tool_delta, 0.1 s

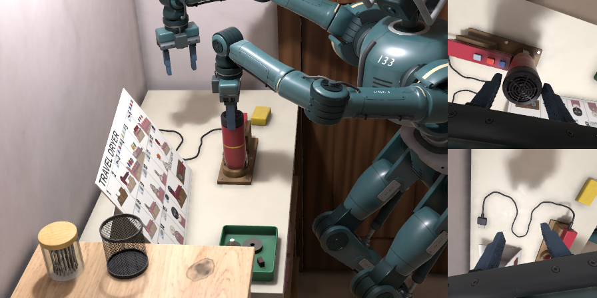R -177 856 1795, 0 100 1, 95 0 32, 60. L -39 899 1578, -1 100 1, -8 1 -100, 67. Base. Camera 1077, -4 53 85, 100 7 0

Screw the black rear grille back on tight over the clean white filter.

R500500500 L500500501500500441505 B500500500
